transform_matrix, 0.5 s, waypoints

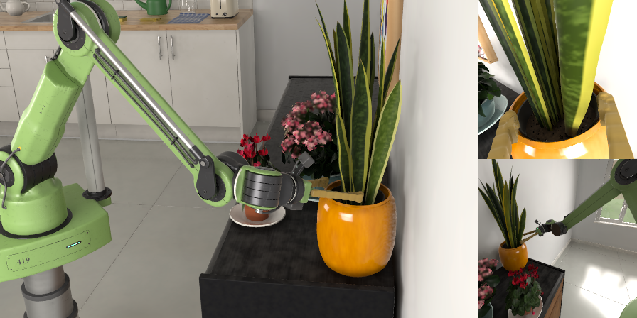R 702 562 235, -7 94 -32, 100 7 0, 96. Camera 1666 -348 871, -77 50 -39, 56 83 -4
matrix: -0.027 0.997 -0.067 0.702 0.323 0.072 0.944 0.562 0.946 0.004 -0.324 0.235; gripper: 0.096

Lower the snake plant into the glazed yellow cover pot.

matrix: -0.023 0.997 -0.069 0.707 0.321 0.073 0.944 0.487 0.947 0.000 -0.322 0.261
